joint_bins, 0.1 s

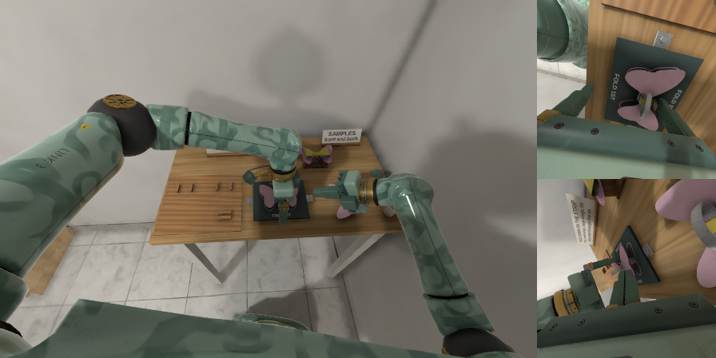R joints 17 18 -14 104 90 -87 -115, 472 -94 73, 27 78 -57, -20 -53 -82, 0. L joints 87 10 -108 82 112 -82 17, 450 11 37, -9 -3 -100, 98 17 -9, 110. Torso joints 336. Base. Head 7 53. Camera 140 9 559, 60 7 -80, 12 -99 0

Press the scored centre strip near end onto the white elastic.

128 128 128 128 128 128 128 12 128 128 128 129 128 128 129 255 128 128 128 128 128 128
